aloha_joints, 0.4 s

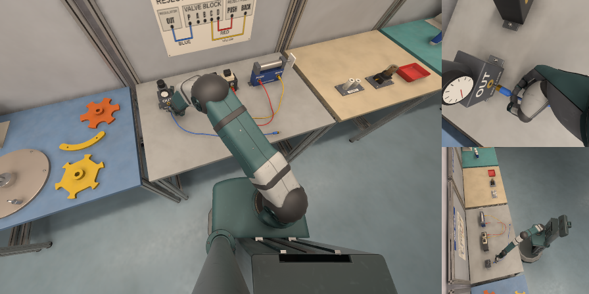R joints -40 57 83 10 129, 586 471 897, 25 83 -50, 31 -56 -77, 0, tips 18 36 107, 19 52 109, 7 45 63. Torso joints 698. Base. Head 0 64. Camera 3 174 1628, 44 0 -90, 0 -100 0
[-0.707, 0.998, 1.452, 0.168, 2.245, 0.00, 0.018, 0.036, 0.107, 0.019, 0.052, 0.109, 0.007, 0.045, 0.063, 0.698, 0.000, 0.000, 0.000, 0.003, 1.117]

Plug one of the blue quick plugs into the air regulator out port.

[-0.701, 1.019, 1.406, 0.192, 2.240, 0.00, 0.019, 0.045, 0.102, 0.021, 0.043, 0.103, 0.007, 0.045, 0.063, 0.698, 0.000, 0.000, 0.000, 0.002, 1.116]
